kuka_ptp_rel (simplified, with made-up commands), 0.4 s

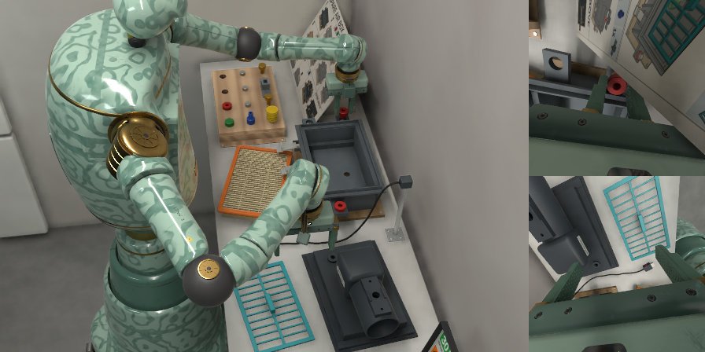R joints 70 68 -67 122 120 -115 -2, 390 -309 219, 1 0 -100, -100 -5 -1, 110. L joints 57 24 -40 66 88 -125 -21, 573 261 118, 0 0 -100, 100 6 0, 28. Torso joints 362. Base. Camera 245 -1229 1397, 4 70 -72, 100 -7 -1

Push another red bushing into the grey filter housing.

L: PTP_REL {A1 -1.07, A2 -0.60, A3 -0.20, A4 -1.87, A5 -3.00, A6 3.64, A7 -2.98}
L: GRIP(0.5)
